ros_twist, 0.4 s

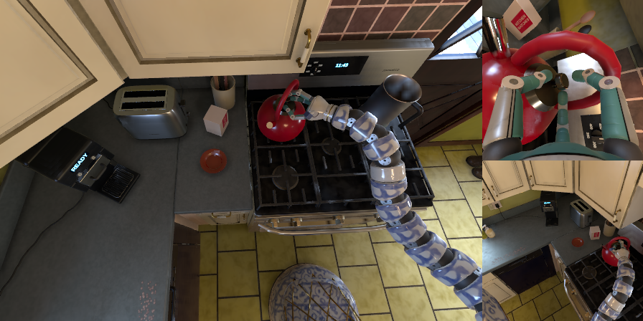R 936 303 1127, 55 79 -27, 78 -38 49, 38, tips 0 -27 146, 22 13 146, -24 14 146. Camera 412 494 1775, 38 0 -92, 0 -100 1

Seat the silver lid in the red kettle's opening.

twist: {linear: {x: -0.086, y: -0.120, z: 0.043}, angular: {x: 0.00, y: 0.00, z: 0.00}}
gripper: {position: 0.049}
thumb: {thumb_x: 0.000, thumb_y: -0.016, thumb_z: 0.000}
index: {index_x: 0.013, index_y: 0.007, index_z: 0.000}
middle: {middle_x: -0.014, middle_y: 0.005, middle_z: 0.000}
